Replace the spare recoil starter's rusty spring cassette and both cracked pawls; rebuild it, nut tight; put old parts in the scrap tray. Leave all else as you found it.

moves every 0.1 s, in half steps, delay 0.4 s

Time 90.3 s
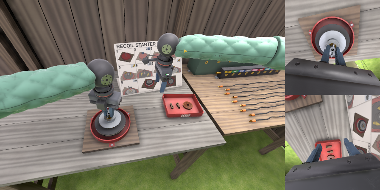C544 R529608377499600500481500598072e648542332 L471616335500600500598500478018e381547246

hold
L503498497500500500540
L503498497500500500540
L503498497500500500540
L503498500500500500534
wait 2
L506494497
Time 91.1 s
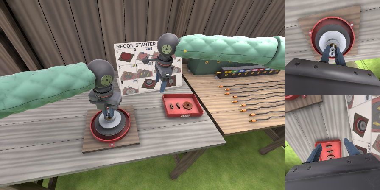C544 R529608377499600500481500598072e648542332 L471616335500600500598500478039e381547247

L518486499
L532478505
L543482520e535480546
L546492531e541482555
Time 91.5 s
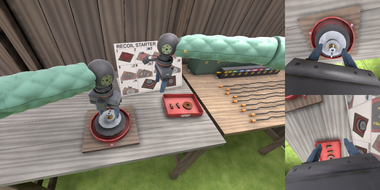C544 R529608377499600500481500598072e648542332 L471616335500600500598500478062e381547247

L548496513
L546498482
L528496451500500500500
L508496435e486502480
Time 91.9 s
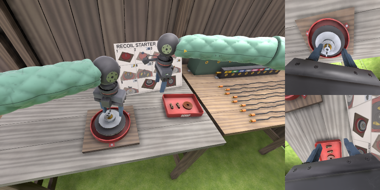C544 R529608377499600500481500598072e648542332 L478613338500600500598500478062e387543253

L481498441
L459498459
L452498496
L458498528
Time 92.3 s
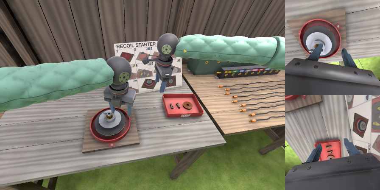C544 R529608377499600500481500598072e648542332 L485613333500600500598500478062e387542252

L481498553e515504530
L507498562e531492550
L534496551e539488559
L552498526e537490553
